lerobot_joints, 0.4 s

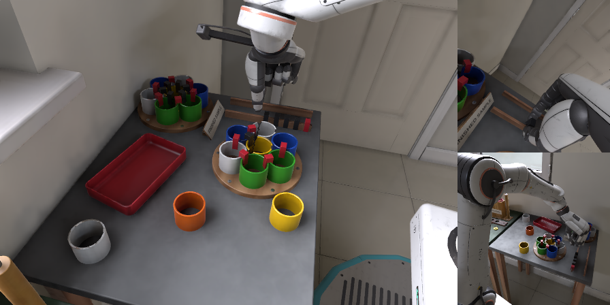R joints 2 12 106 -66 77 81, 585 -158 78, -1 -5 -100, 10 -99 5, 0, tips 23 51 176, 24 81 178, 10 64 89, -15 61 80, -31 59 73. Torso joints 309. Base. Camera 432 476 493, 25 -70 -67, -93 -37 5
{"j1.pos": 1.8, "j2.pos": 11.7, "j3.pos": 105.6, "j4.pos": -66.0, "j5.pos": 77.1, "j6.pos": 80.7, "grip.pos": 0, "thumb_x.pos": 22.6, "thumb_y.pos": 50.8, "thumb_z.pos": 176.0, "index_x.pos": 23.6, "index_y.pos": 81.3, "index_z.pos": 177.7, "middle_x.pos": 9.6, "middle_y.pos": 63.7, "middle_z.pos": 88.8, "ring_x.pos": -14.7, "ring_y.pos": 61.0, "ring_z.pos": 79.6, "little_x.pos": -31.1, "little_y.pos": 59.3, "little_z.pos": 72.6, "t1.pos": 308.5, "forward.pos": 0.0, "left.pos": 0.0, "turn_left.pos": 0.0}

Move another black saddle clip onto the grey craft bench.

{"j1.pos": 3.6, "j2.pos": 13.9, "j3.pos": 106.5, "j4.pos": -66.8, "j5.pos": 72.8, "j6.pos": 84.2, "grip.pos": 0, "thumb_x.pos": 25.6, "thumb_y.pos": 71.9, "thumb_z.pos": 168.9, "index_x.pos": 25.9, "index_y.pos": 60.8, "index_z.pos": 169.9, "middle_x.pos": 9.5, "middle_y.pos": 63.6, "middle_z.pos": 89.1, "ring_x.pos": -14.6, "ring_y.pos": 60.8, "ring_z.pos": 79.4, "little_x.pos": -29.9, "little_y.pos": 58.6, "little_z.pos": 73.2, "t1.pos": 308.6, "forward.pos": -0.1, "left.pos": 0.0, "turn_left.pos": 0.0}
